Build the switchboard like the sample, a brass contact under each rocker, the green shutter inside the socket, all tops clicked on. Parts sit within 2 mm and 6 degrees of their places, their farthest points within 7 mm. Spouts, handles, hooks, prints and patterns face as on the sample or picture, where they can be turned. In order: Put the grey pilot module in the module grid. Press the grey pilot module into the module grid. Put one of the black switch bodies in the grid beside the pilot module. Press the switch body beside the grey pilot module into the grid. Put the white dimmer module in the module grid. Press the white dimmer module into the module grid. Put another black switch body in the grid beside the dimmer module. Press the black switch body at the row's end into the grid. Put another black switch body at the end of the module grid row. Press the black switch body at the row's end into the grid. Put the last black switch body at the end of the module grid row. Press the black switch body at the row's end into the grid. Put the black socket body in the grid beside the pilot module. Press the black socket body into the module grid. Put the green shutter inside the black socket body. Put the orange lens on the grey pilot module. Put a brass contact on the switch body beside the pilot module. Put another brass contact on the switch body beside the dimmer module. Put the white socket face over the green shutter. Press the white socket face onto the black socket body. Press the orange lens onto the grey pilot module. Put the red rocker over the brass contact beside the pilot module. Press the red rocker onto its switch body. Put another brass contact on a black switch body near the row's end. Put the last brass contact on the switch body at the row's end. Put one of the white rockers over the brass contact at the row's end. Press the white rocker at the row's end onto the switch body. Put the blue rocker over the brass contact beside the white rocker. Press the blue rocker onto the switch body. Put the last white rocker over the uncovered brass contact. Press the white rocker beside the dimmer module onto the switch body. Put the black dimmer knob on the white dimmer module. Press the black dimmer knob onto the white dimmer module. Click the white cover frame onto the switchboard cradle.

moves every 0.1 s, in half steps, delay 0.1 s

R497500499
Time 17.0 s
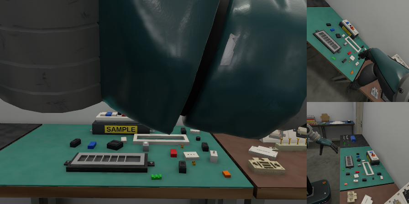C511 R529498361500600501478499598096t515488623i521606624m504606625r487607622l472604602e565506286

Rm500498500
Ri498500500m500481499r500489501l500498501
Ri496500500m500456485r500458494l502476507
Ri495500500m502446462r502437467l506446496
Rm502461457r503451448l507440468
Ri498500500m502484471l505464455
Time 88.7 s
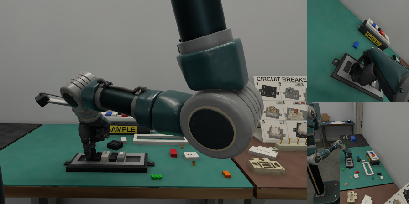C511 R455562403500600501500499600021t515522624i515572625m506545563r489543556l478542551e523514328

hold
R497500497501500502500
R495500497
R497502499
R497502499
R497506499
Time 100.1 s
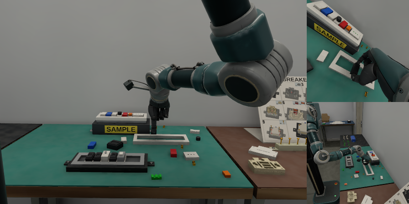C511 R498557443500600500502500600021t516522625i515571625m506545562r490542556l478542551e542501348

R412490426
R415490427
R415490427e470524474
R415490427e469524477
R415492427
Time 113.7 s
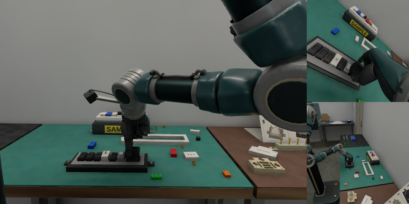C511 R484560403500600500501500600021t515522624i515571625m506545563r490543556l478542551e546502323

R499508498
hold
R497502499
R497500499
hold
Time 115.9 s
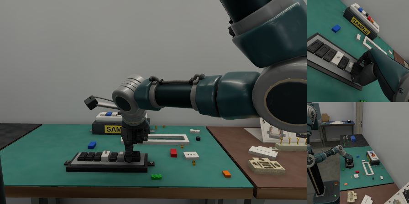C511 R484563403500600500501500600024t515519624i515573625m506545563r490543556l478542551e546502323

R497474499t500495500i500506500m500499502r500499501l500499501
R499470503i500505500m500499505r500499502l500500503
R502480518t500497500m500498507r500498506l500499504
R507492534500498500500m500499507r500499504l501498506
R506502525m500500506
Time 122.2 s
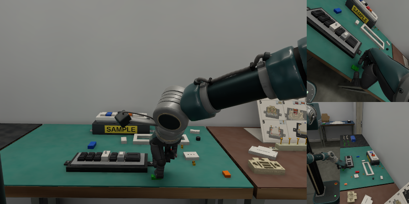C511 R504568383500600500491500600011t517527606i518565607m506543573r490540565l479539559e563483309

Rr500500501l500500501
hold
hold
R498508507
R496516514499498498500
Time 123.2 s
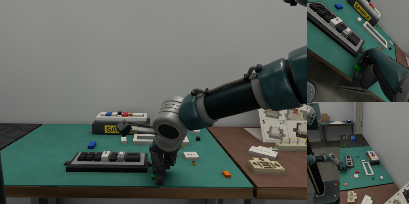C511 R504574384500600500490500600012t517527606i518567607m507543575r490540566l478539560e560486310

hold
Ri500500501
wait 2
R498504501
R498506501
R497506499i499501501
hold
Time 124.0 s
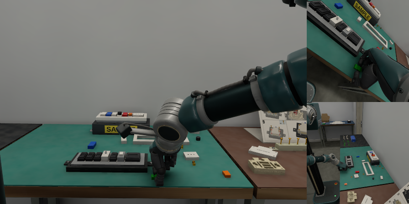C511 R504574384500600500490500600012t517527606i518566607m507543575r490540566l478539560e560487309

Ri499502502
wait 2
R497500499t501500501
R500496500t501502501i500499502
R500496500t500505500i500496501
Ri501495500
Ri501494499
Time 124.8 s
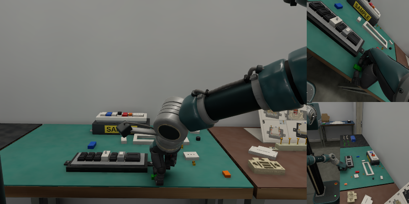C511 R504573384500600500490500600008t517530607i518564609m507543575r490540566l478539560e560486310

Rt500502500i501494500
Ri500495500
Rt500502500
Rt500500499i500498498m500500499
Rt501503498i501496497m500500497r500500497l500500498
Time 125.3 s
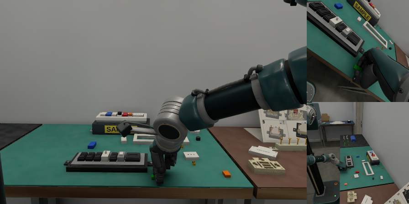C511 R504573384500600500490500600003t517532607i518558609m507543575r490540566l478539560e560486310

Rl501500497
Rt501505498i501495498m500500497r500500497
Rt500504498m500500497r500500497l501501497
Rm500500497r500500497
Rm500500497r500500497l500500498
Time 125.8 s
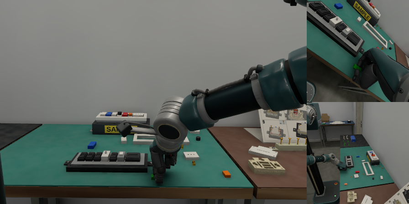C511 R504573384500600500490500600002t518533606i519558608m507543570r490540562l479540556e560486310

Rm500500497r500500497l500500498
R496498501
R495488504m500500497r500501497l500501498e507494508
R490476508e508492512
R479466520500504500500e504500518
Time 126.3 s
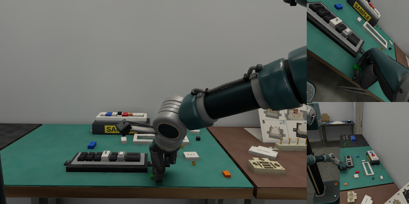C511 R504571385500600500490500600002t518534606i518558608m507543565r491541557l479540552e561486311

R467460534i501494497m500501498r499501499l500501499e493514523
R453460549500506500500e477534533
R444466561500506500500
R446482558500506500500m500501499r500502499
R455498547500506500500
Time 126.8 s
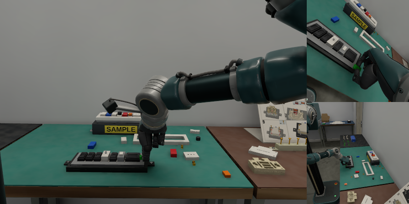C511 R493562397500600500495500600002t518534606i518558608m507544563r490542556l478542551e554495320

R468506532
R480508517502502499500
R492506507502502499500
hold
hold
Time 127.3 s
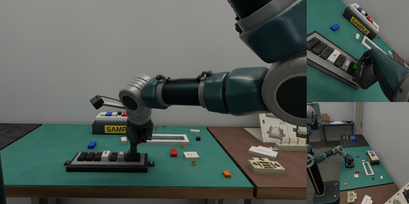C511 R487563403500600500498500600003t518534606i518558608m507545562r490543556l478542551e548501323

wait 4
R499500496
hold
hold
hold
R498504501
R498508501
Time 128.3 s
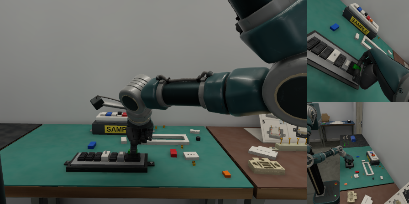C511 R487564403500600500498500600003t518534606i518558608m507545562r490543556l478542551e548501323

R497510499t499503499
R499508498499500498500
R499506498
hold
R497502499
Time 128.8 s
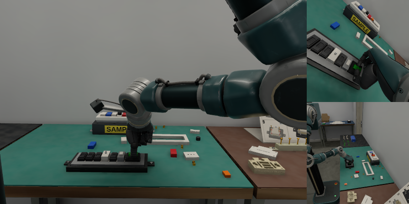C511 R487566403501600500498500600003t517533607i518557608m507545562r490543556l478542551e547501323

hold
hold
Rt500503498i501496497
R497500499t500501499i500498499
Rt500499500i500501500
R499498498t500498500i500501500
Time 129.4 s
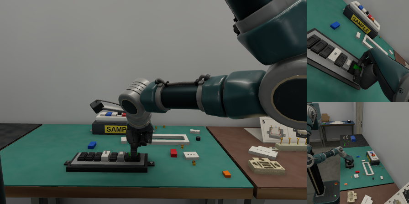C511 R487566403501600500498500600003t517533607i518558608m507545562r490543556l478542551e547501323

R499496498t500497501i500502500
R499492498t500497500i500503500
R497486499t500495501i499507500m500499502r500499501l500499501
R499480496t500498500m500499506r500499502l500498504
R497480492t500500499r500498506l500499503
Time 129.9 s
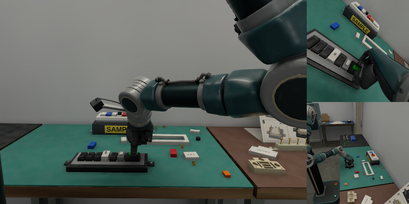C511 R487564403501600500498500600011t517528607i518564608m507545564r490543556l478541552e548501323

R499484490t500501499i500501500m499500506r500499504l501499505
R497490492m499500506r500497504
Rm500499505r500498504l501499504
Rl500500502
Rl500500502
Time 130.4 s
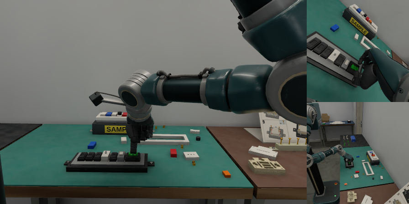C511 R487561402501600500498500600011t517528606i518566608m506543573r490539564l479539558e549500322

R499498498t500497500i500502500r500501501
R505490496t499494501i499506499r500501501
R513484496r500501501
R533490491t499497500
R552498487500498500500t500499499i500501500e547452490
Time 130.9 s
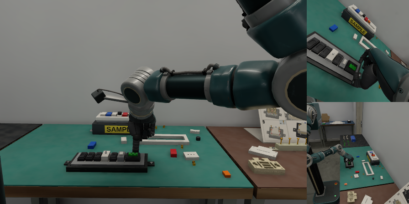C511 R491559401501600500498500600019t516523607i517571607m506543574r490540566l478539560e553497321

R570506483e559438487
R584510480
R592512478
R592512478500498500500
R592512478
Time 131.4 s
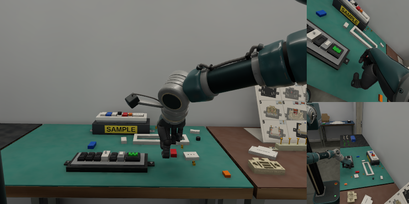C511 R514561396500600500496500600020t517522606i517572607m506543574r490540566l478539560e567479317

R592510478
R592512478
R592512480500498500500
R588512479
R582510481
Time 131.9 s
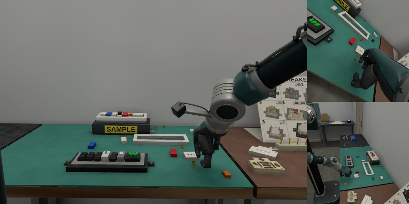C511 R539565390500600500495500600020t517522606i517572607m506543574r490540566l478539560e575461314

R568510483
R552512487500498500500
R535514490
R520512496
R506506498
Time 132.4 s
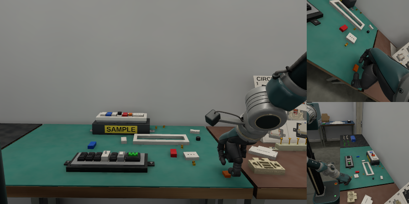C511 R552568387499600500494500600020t517522606i517572607m506543574r490540566l478539560e576458313

hold
R497500499
hold
R498500501
R498506507
R496514514499502498500
R495518510
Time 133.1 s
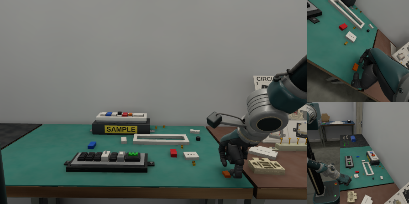C511 R552569388500600500494500600020t517522606i517572607m506543574r490540566l478539560e575460314

R497518503
R497516499
R499512498
R497506499
hold
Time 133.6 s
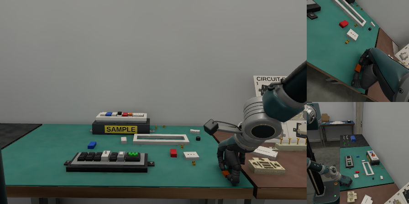C511 R552573389500600500495500600020t517522606i517571607m506543574r490540566l478539560e574464314

hold
R499498498i500500501
R499496498500500500500t501503500i500498501
Rt501505500i501496501
Ri500495500
Ri500495500
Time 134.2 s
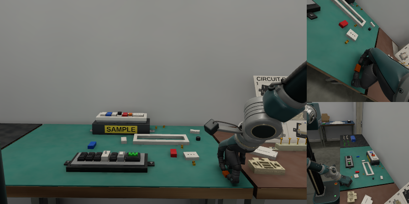C511 R552573389500600500495500600015t517526606i517568608m506543574r490540566l478539560e574464314

Rt500502500i500495500
Ri501495500
Rt500502500i501495500
Rt500500499i500499499
Rt500503498i500497498m500500498r500500498l500500498
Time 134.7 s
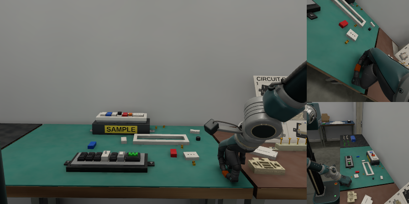C511 R552573389500600500495500600010t517528607i518562608m507543574r490540566l478539560e574463314

Rt501505498i501495497m500500497r500500497l501500497
Rm500500497r500500497
Rt500506498i501493497m500500497r500500497l501501497
Rm500500497r500500497
Rm500500497r500500497l500500498
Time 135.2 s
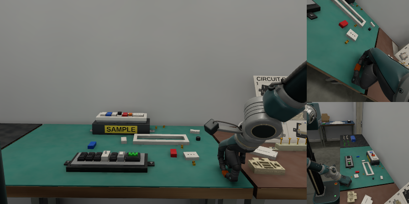C511 R552573389500600500495500600008t518529606i518563608m507543570r490540562l479540556e574463314

Rm500500497r500500497l500500498
R497498499
R492488501m500500497r500501498l500501498e504490507
R482480502e507484508
R460478507e503494509
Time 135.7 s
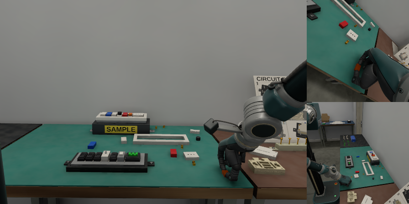C511 R551571389500600500495500600008t518530607i518563608m507543565r490541558l479541553e575462315

R440480510m500501498r499501499l500501498e499506509
R418482515500502500500e492522509
R402482516
R393482519m500501500r500501499
R393482519
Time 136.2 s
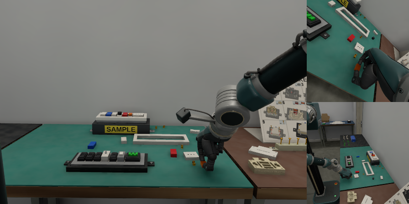C511 R532567393500600500496500600009t518530607i518563608m507544563r490542557l478542551e572469317

R393482519
R393482519
R391480520
R392482517e446574520
R396488518e441570524
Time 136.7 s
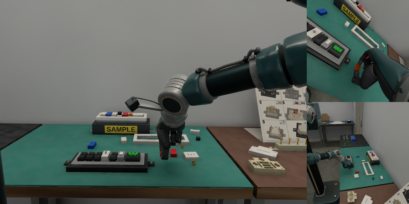C511 R503562399500600500496500600009t518530607i518563608m507545563r490542556l478542551e559490320

R403492518500502500500e436566523
R418498515e441554520
R436504509e453540516
R455508504
R473510503
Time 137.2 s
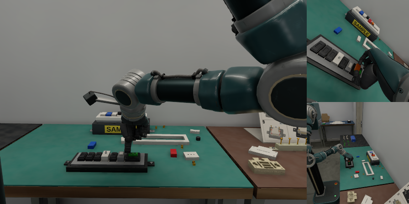C511 R481561403500600499497501600009t518530607i518563608m507545563r490542556l478542551e545503325

R487506500
hold
hold
R499506498
R499510498502502499500
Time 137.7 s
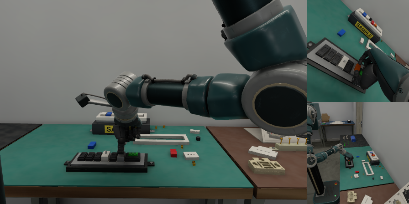C511 R479563403500600499497501600009t518530607i518563608m507545563r490542556l478542551e543504326

R499510498
R497506499
R497506499
R497506499
hold
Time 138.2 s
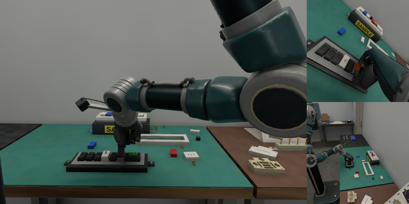C511 R479565403500600500498500600009t518530606i518563608m507545563r490542556l478542551e542505325

hold
Rt500502499i501496499
R499500498t500500501i500499500
Rt500499500i500501500
R498498501t500498500i500502499
